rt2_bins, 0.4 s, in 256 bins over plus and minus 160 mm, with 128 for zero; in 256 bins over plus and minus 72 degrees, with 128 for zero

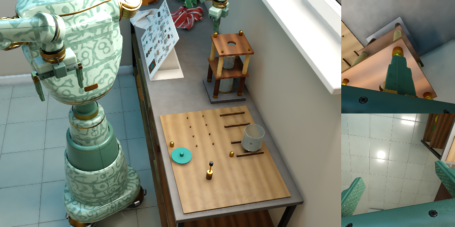R 430 -180 577, 1 -1 -100, 0 100 -1, 110. L 102 677 359, 0 1 -100, -40 92 0, 0. Base. Camera 1304 -361 1314, -59 39 -70, 53 85 3

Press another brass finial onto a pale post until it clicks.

0 128 128 128 128 128 128 0 128 128 133 128 128 128 255 128 128 128
